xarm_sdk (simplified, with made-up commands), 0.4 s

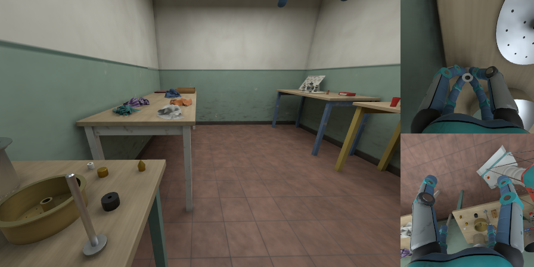R 314 -368 466, 0 0 -100, 0 100 0, 126, tips 0 -73 123, 72 0 123, 0 72 123, -72 0 123. L 162 791 23, 0 -1 -100, 29 -96 1, 12, tips 0 13 122, 12 0 123, 0 -12 123, -13 0 122. Base. Camera 157 -47 328, 80 -48 -35, -51 -86 0
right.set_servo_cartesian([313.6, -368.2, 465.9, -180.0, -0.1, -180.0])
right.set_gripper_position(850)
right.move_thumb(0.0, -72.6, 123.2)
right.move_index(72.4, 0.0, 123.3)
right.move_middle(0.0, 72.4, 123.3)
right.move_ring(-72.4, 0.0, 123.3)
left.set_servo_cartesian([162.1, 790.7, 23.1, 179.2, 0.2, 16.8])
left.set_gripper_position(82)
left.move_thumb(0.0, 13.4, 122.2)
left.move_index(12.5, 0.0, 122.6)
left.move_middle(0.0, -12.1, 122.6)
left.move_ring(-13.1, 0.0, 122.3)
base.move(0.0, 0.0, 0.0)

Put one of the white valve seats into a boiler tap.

right.set_servo_cartesian([313.7, -368.3, 465.9, -180.0, 0.0, -180.0])
right.move_ring(-72.3, 0.0, 123.3)
left.set_servo_cartesian([167.7, 776.1, 66.3, 179.2, 0.2, 16.7])
left.set_gripper_position(0)
left.move_thumb(0.0, -2.8, 112.3)
left.move_index(-11.5, 0.0, 106.7)
left.move_middle(0.0, 11.8, 105.8)
left.move_ring(10.1, 0.0, 107.1)
base.move(0.3, 0.0, 0.0)
